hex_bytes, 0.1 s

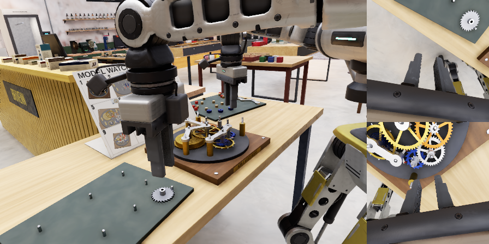R 137 231 749, -1 100 1, -32 -1 95, 24. L -47 196 334, 0 100 0, 39 0 92, 22. Base. Camera 363, -3 36 93, 100 7 0

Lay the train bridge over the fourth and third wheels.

7578CF8007F97FD8EAC7F800800800800800800CC5800800800
